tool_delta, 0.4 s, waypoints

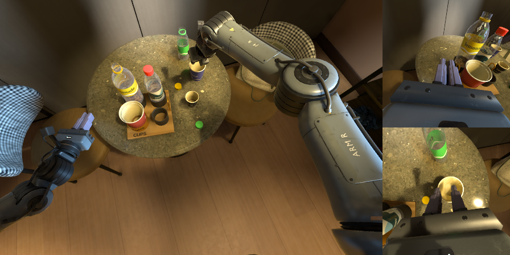R 24 613 565, -17 87 46, 93 0 36, 26. L -375 572 262, 7 30 95, 100 0 -7, 8. Base. Camera 1541, 0 93 36, 100 0 0

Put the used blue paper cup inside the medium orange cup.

R507511505499502502500 L500500500500500500501 B500500500
